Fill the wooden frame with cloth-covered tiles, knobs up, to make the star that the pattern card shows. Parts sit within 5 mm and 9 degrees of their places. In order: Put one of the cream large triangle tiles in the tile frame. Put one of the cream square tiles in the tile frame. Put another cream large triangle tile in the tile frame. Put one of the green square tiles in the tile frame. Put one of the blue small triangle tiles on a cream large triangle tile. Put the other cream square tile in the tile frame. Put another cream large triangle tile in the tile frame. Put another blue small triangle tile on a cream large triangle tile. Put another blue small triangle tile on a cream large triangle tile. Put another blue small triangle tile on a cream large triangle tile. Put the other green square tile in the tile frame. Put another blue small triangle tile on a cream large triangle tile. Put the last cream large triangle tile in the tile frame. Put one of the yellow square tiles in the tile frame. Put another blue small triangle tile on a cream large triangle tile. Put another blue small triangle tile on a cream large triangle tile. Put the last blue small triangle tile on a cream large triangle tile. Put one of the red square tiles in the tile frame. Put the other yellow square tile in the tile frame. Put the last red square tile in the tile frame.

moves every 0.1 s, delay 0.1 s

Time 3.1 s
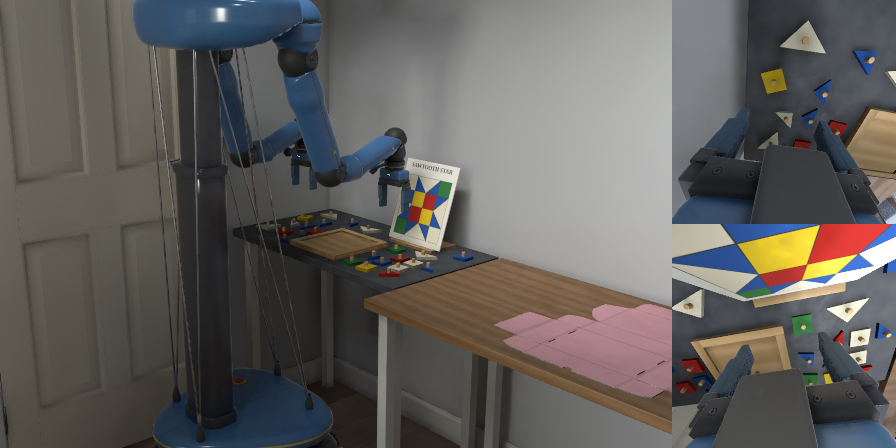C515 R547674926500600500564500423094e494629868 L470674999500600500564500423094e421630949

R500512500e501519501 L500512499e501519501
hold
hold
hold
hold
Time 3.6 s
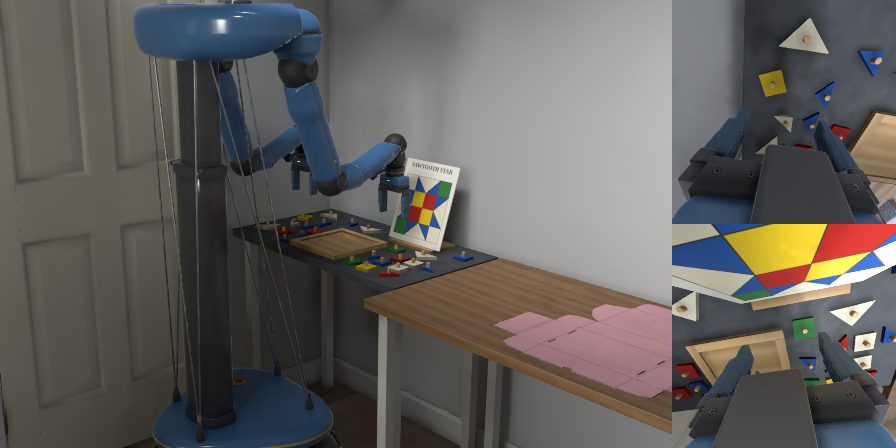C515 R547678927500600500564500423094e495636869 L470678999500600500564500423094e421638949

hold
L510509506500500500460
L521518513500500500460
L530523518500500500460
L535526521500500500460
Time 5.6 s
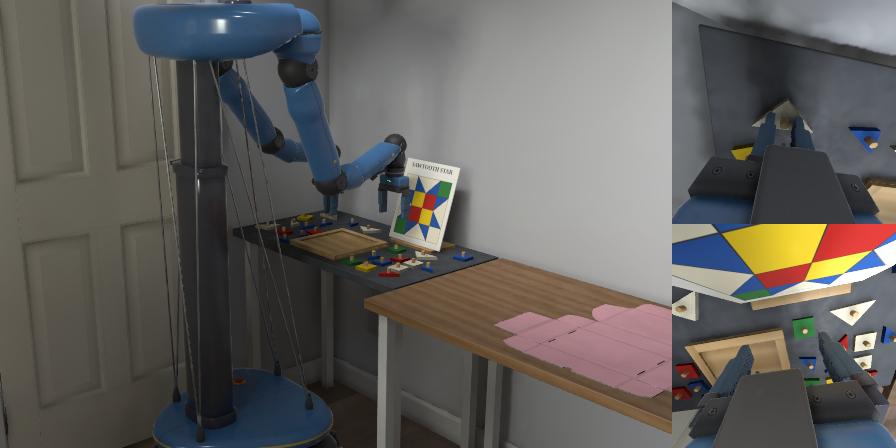C515 R547678926500600500564500423094e495636868 L494703999500600500564500423025e442622969

L500499500
L500499500500500500475
hold
hold
hold
hold
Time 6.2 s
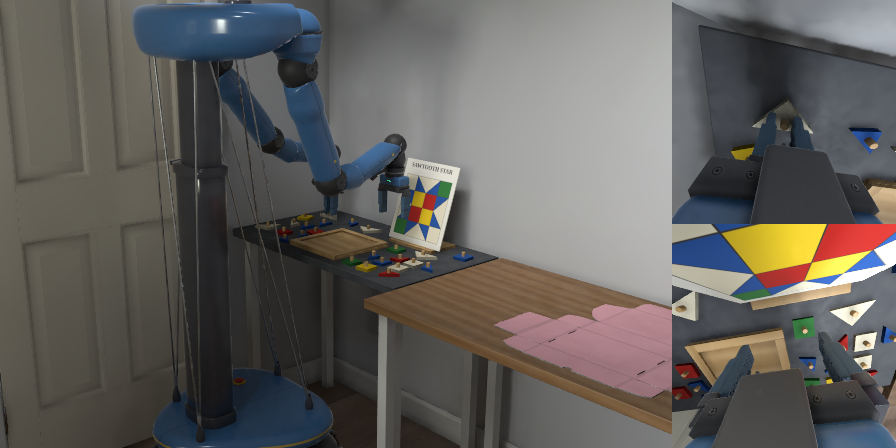C515 R547678926500600500564500423094e495636868 L494703999500600500564500423011e442622969

hold
R500500498500500500460 L500498499
R501502493500499500460 L500487499
R503505487500498500460 L500476496
R504506482500497500500 L498474479
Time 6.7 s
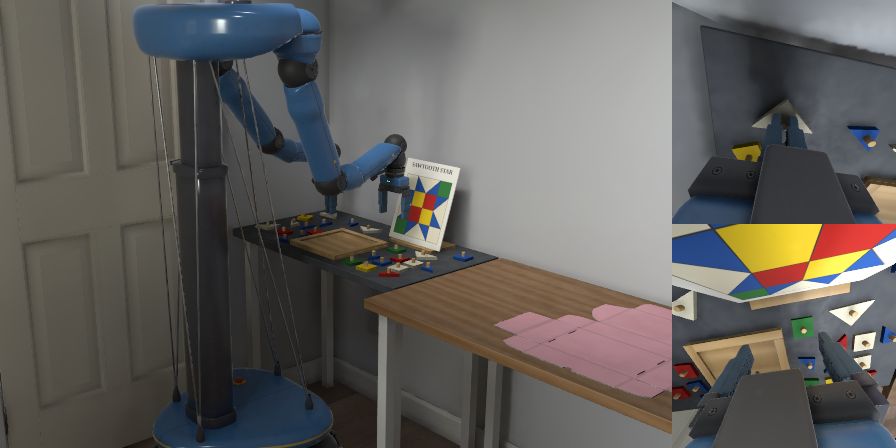C515 R547679925500600500565500424094e494636868 L494700999500600500564500423011e441623968

R505507478500497500460 L496478460500501500500
R506508477500497500460 L495487449
R505509477500497500472 L496496446
R505509477500497500500 L496501444499501501500
R506508477500497500500 L496501444
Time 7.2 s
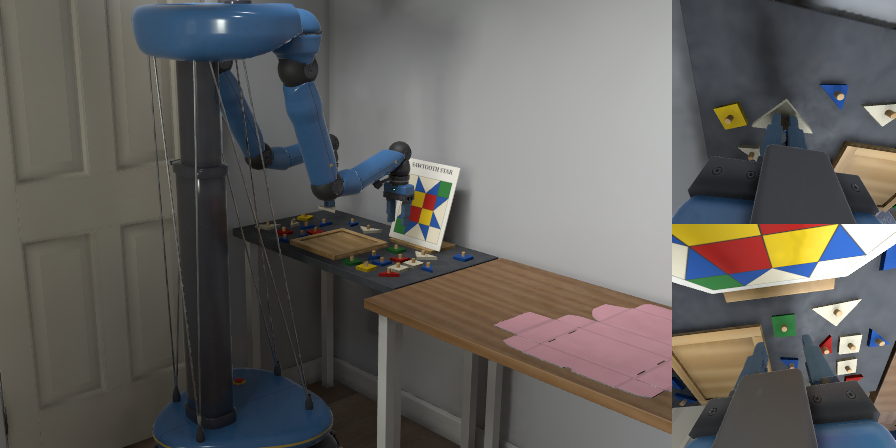C515 R550683914500600500569500428043e492639861 L493691999500600501564500423011e432634952

R506508478500496499500 L496501445499501500500
R505509478500496499500 L495501445
R505509477499497500500 L495501444
R506508477499497500500 L496500444500501500500
R506508477500497500500 L496500445
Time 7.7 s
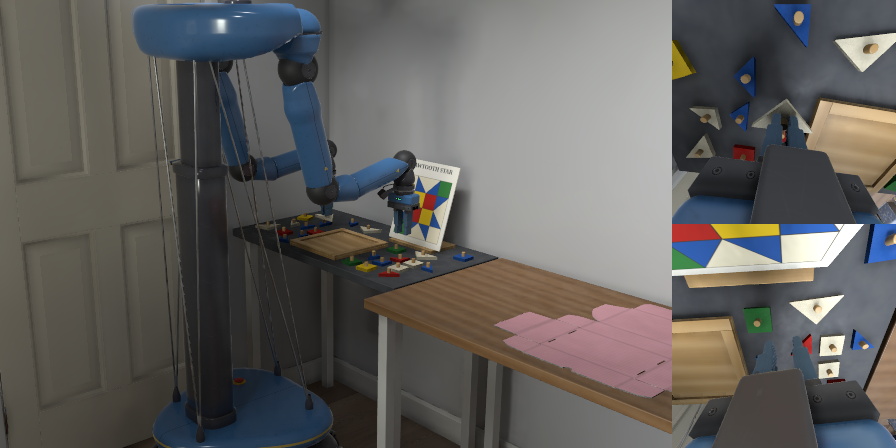C515 R553688901500600500574500432026e489640855 L491691974500600501563500422011e420640936

R506508478500497500500 L496501445499501500500
R505508478500497500500 L496501445
R505508478500497500500 L496500445499501500500
R506505477500497499500 L496500445
R506502477500497499500 L496501445
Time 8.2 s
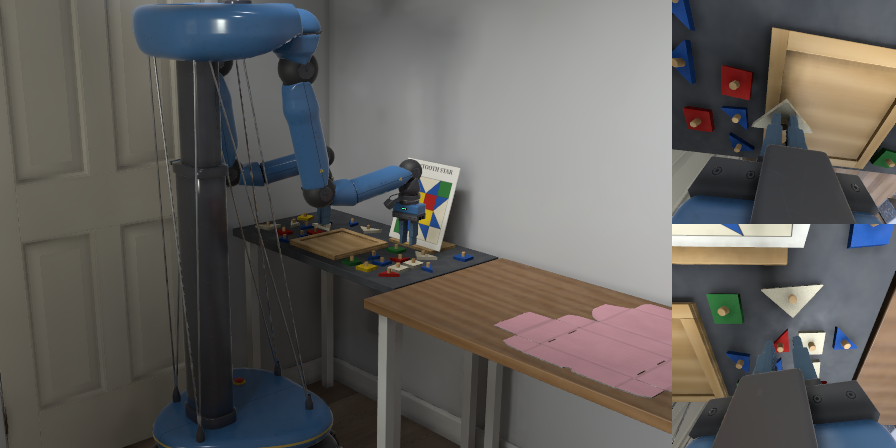C515 R556693889499600500578501437026e486641851 L488691943500600501561501421011e410642928

R505504478499497500500 L495502447499501500500
R505507480499497500500 L496504452
R504510484500497500500 L498510468
R503510489500497500500 L499515485
R501506495 L500511495
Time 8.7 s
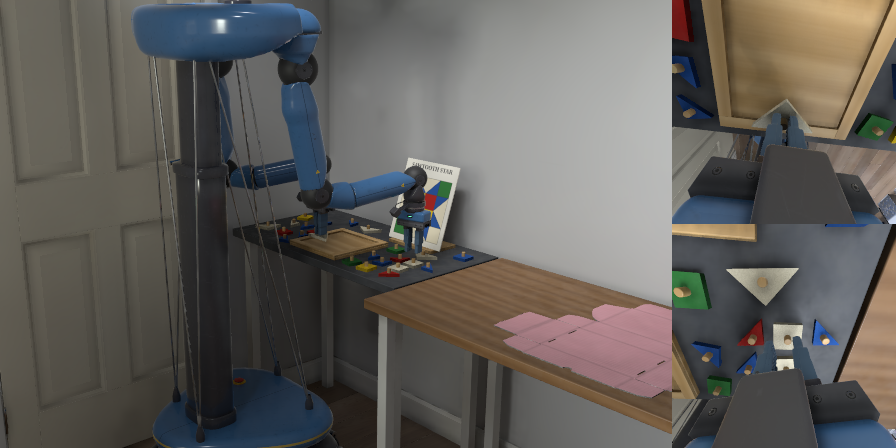C515 R559696877500600500581500442026e485641849 L486693918500600501560500420011e407642926

L500504499
R500500500
hold
L500500500
R500502500 L500503500
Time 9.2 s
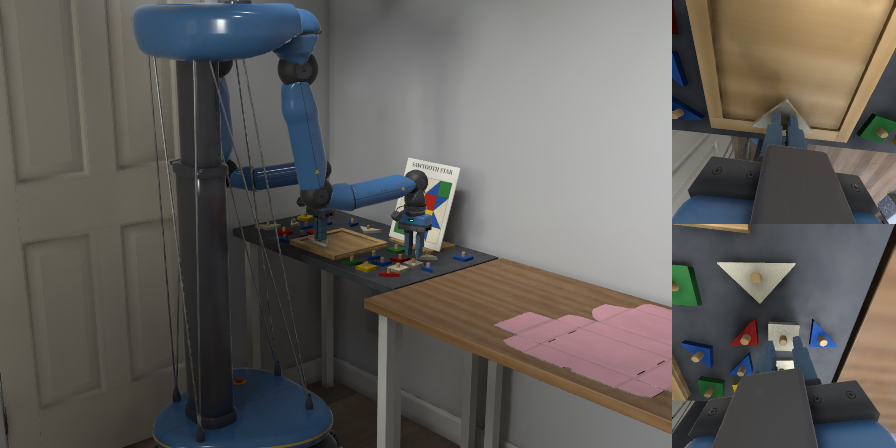C515 R560698876500600500582500443026e485641848 L486696917500600500560500420011e407642926

R499505500 L500506500
R499508500 L500506500500501500500
R499509500 L499506499
R500508500 L499505499
R500506500 L499502499
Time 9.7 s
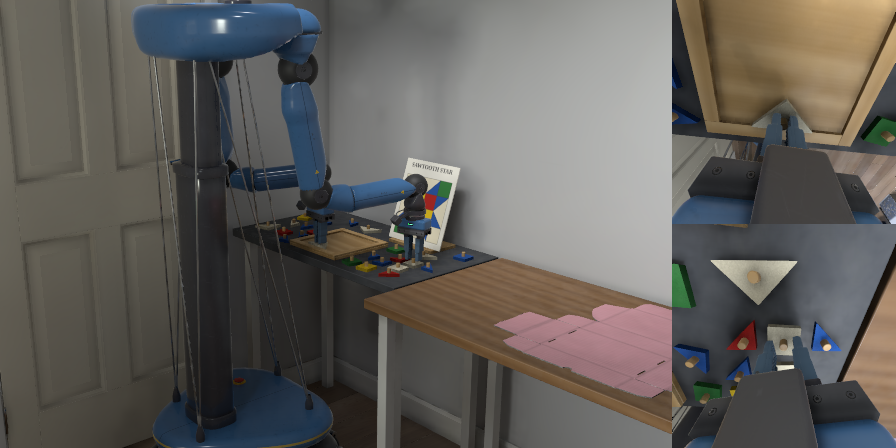C515 R559702876500600500582500443026e484641848 L486699916500600500559500420011e407642926

R500503500
L500500500
hold
R500500500500500500474 L500500500500500500510
hold
hold
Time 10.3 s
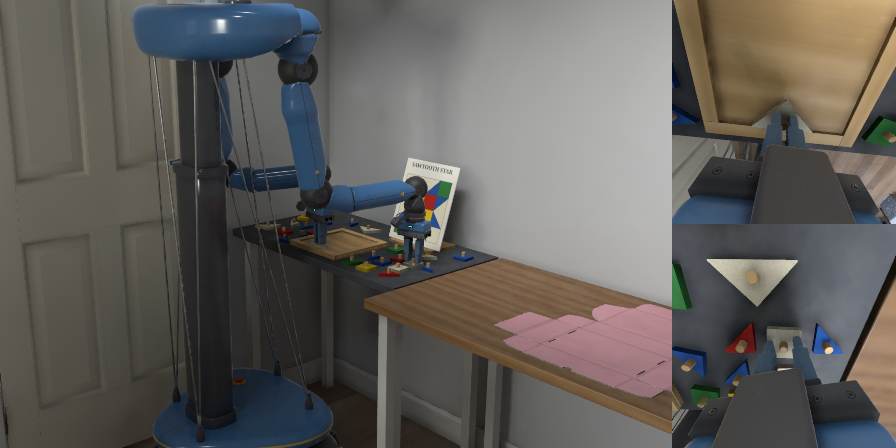C515 R559703876500600500582500443026e485641848 L486700916500600500559500420011e406642926

hold
hold
hold
R499492501 L500493500
R499480501 L500481501
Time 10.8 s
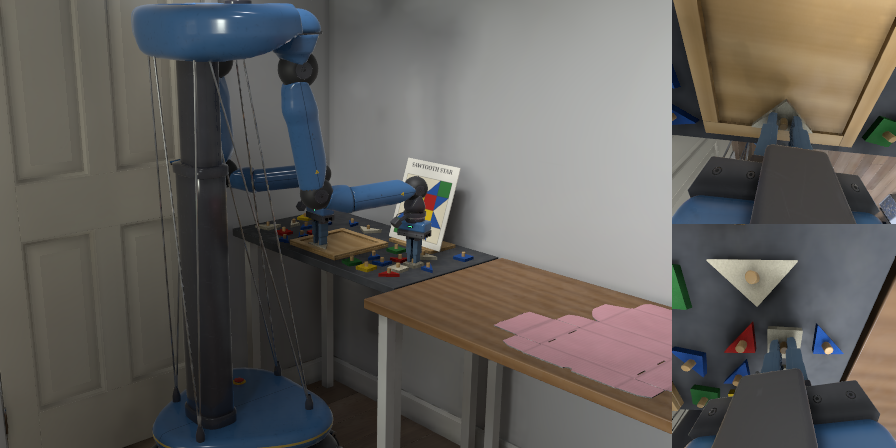C515 R559703876500600500582500443011e485641848 L486700916500600500559500420021e406642926

R490475505 L506479509500499500505
R475475512500501500500 L517489523
R463482517 L525497535500499500500
R457492521 L528500540
R454499522500501501500 L530500542500499500500
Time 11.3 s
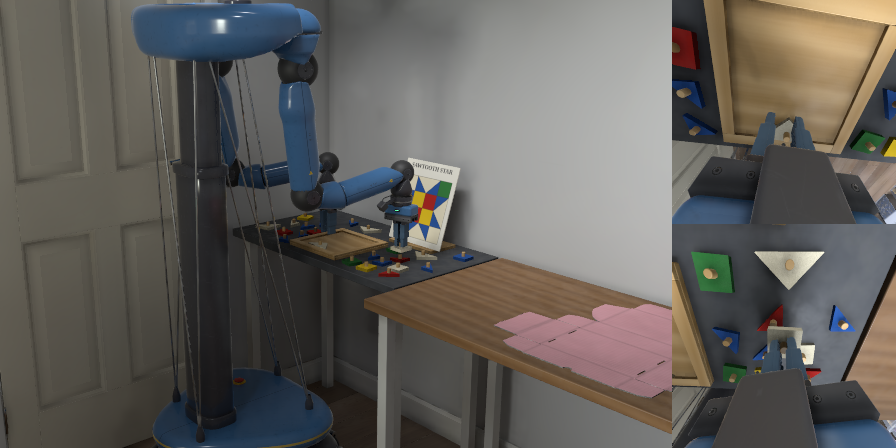C515 R547691882501600500582499442011e478642846 L494693928500600500561499420026e413642926

R453501522 L530500543
R454501522 L530499543501499500500
R454501522 L530499542501498500500
R454500522501501501500 L530500542
R454500522 L531500543
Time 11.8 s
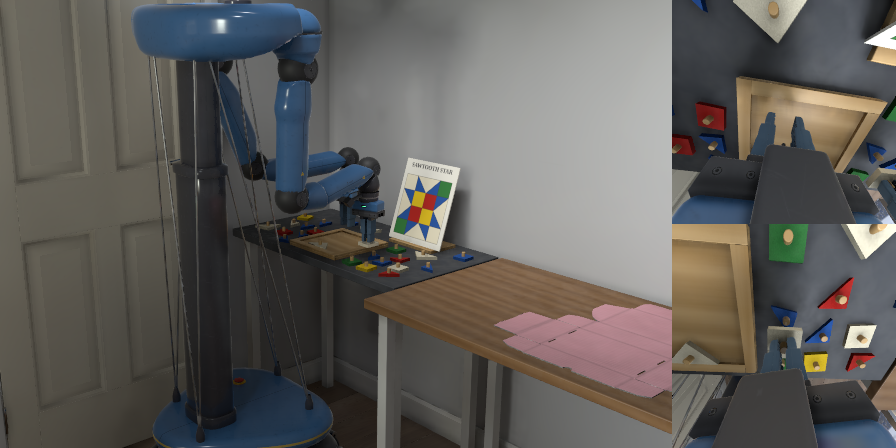C515 R522691894501600499581499441011e467642839 L511693951500600499563500422026e431638932

R454501521 L530501542501499500500
R456503521500501501500 L529504540
R466507517 L525507534500499499500
R481514509 L519510525500499499500
R492514503 L511509515
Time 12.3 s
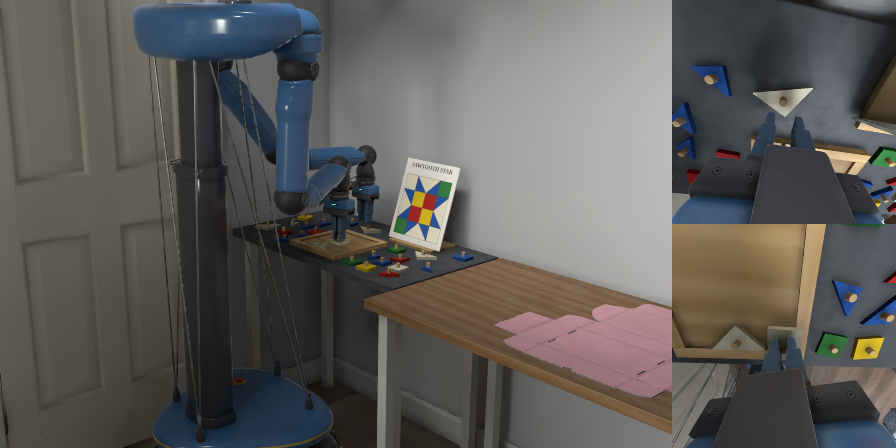C515 R501693904500600499580499440011e467641832 L526696973500600499564500423026e451627944

R498507501 L505504506
L501500501
hold
hold
hold
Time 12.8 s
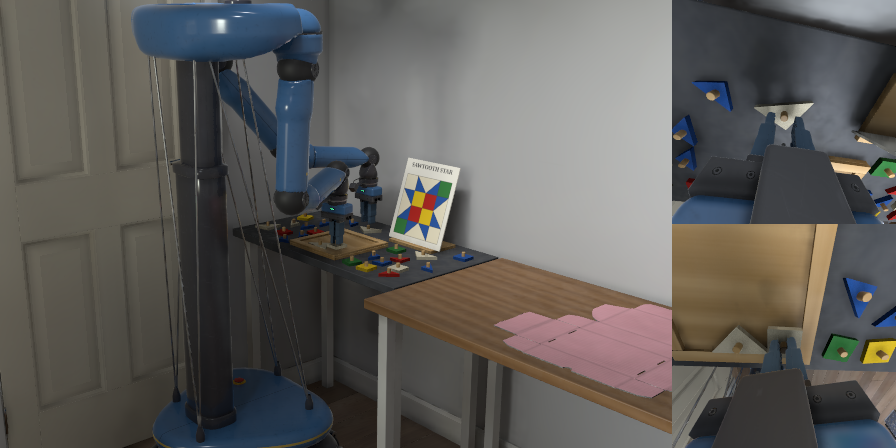C515 R500696905500600500580500440011e467641832 L528698975500600500564500423026e455623947

R500503499 L501503500
R499507498500499500500 L501506501
R499508497 L500508501
R498507496 L499509500
R499504497 L500508500500499500500
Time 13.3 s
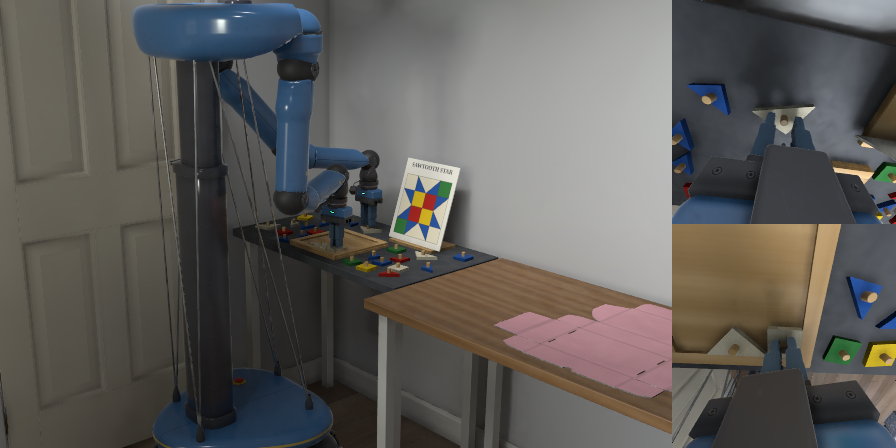C515 R499699904500600500581500441011e467641831 L528701976500600500564500423026e456623947

R499502498 L500506500
L500503500
hold
R500500500
R500500500500500500510 L500500500500500500474
hold
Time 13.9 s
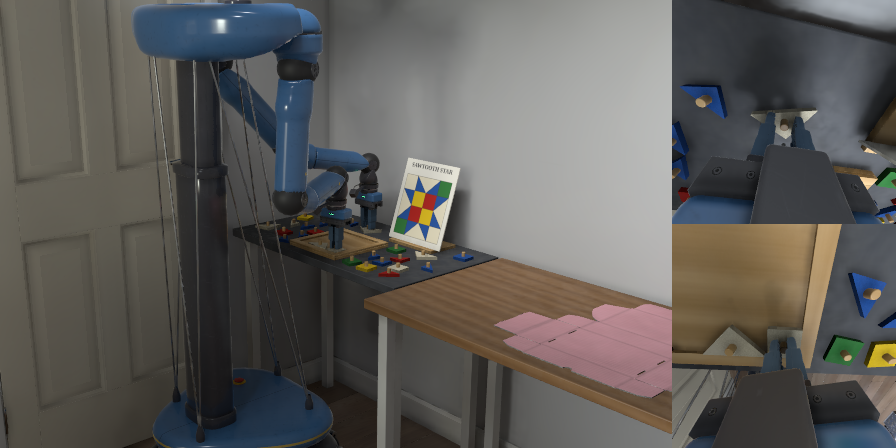C515 R499700903500600500581500441011e466641830 L528703976500600500565500424026e457622948

hold
hold
hold
hold
R500498500 L500497499
R500487499 L500487499500501500500
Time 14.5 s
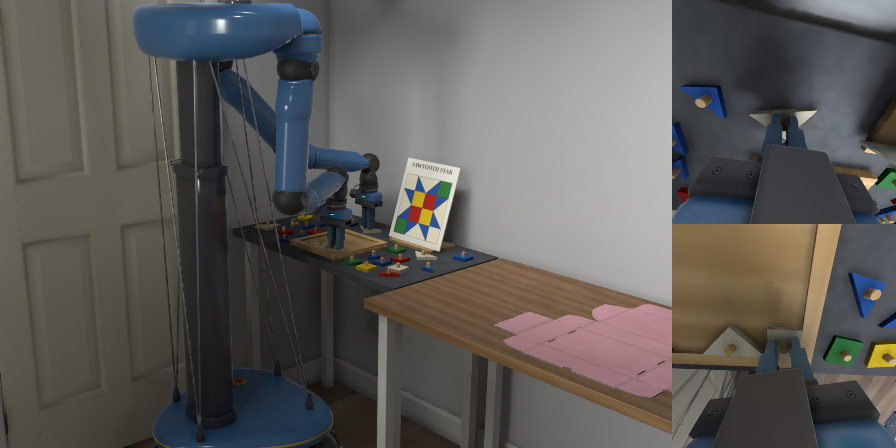C515 R499700903500600500581500441021e466641830 L528703976500600500565500424011e457622948

R501478497500500500505 L498476496500502500500
R506483489 L492474480500505500500
R512494479 L487478462500508500500
R515499473500499499500 L483487451500509501500
R517500470 L482496447500510501500
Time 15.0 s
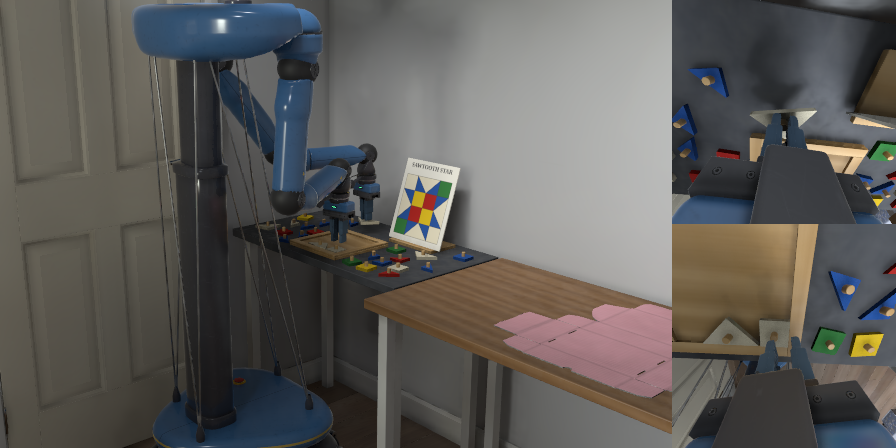C515 R502693898499600500581500441026e464641828 L525692967501600500559500419011e449628942

R517503471500499500500 L482501448500510500500
R515507474 L483504454499509500500
R512510479 L489511470499507501500
R509511485 L495516486500504501500
R505507492 L499511495500502500500
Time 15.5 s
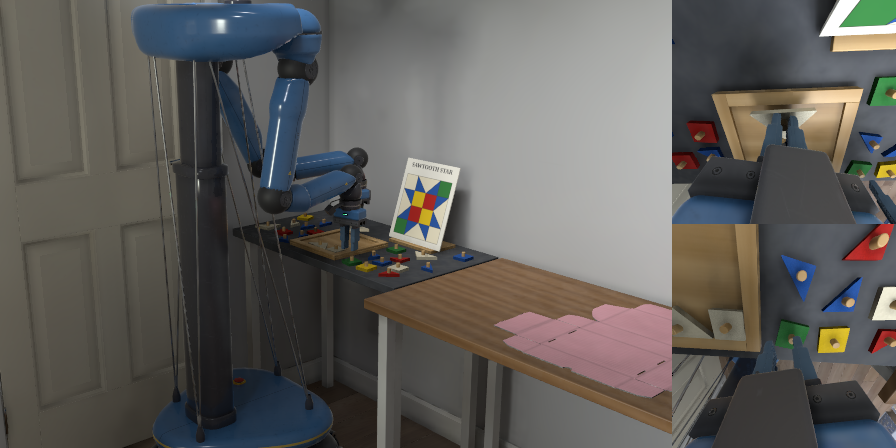C515 R510696884499600501581501442026e455639826 L517693943500600500544500410011e438635931

L500504499
hold
L499500500
hold
hold
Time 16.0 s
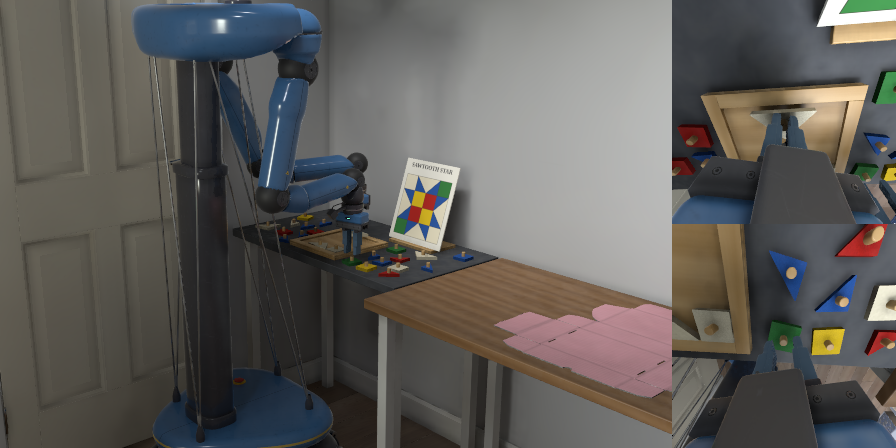C515 R512698882500600500582500442026e454639826 L516696941500600500543500410011e437636931

R500503500500499500500 L500503500
R500506500 L501506500
R500508500 L501506501
R500509500 L501505501
R500508500 L501504501
